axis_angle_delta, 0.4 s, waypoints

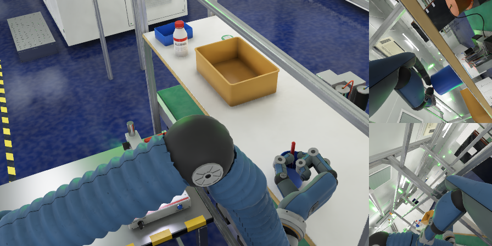R 615 -16 402, -17 98 -5, 97 18 13, 154, tips 26 -17 196, 37 167 199, 7 168 200, -22 168 194. L 811 428 115, 26 95 14, -96 28 -9, 0, tips 29 -57 177, 33 -92 178, 11 -72 101, -19 -69 90. Camera 261 -196 885, 28 72 -63, 91 -40 -6

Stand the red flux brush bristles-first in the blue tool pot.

right position: 0.0 0.0 0.0; rotation: -0.99 -0.12 0.06 0.1
left position: -0.1 -0.2 0.3; gripper: 0.5; thumb: 0.0 0.6 -0.1; index: -0.1 -0.6 0.0; middle: 0.0 0.4 1.4; ring: 0.0 0.4 1.5
